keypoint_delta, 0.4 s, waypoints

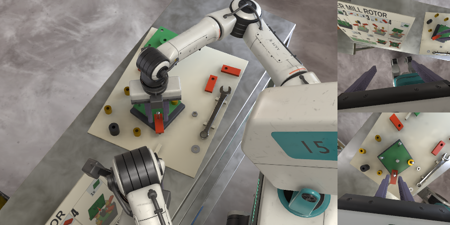R -62 1130 615, 0 100 0, 100 0 9, 32. L -64 874 246, 0 100 0, 23 0 97, 128. Base. Camera 1221, -2 87 49, 100 3 0

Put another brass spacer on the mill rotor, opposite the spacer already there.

R448490490492500499506500502 L500500500 B500500500
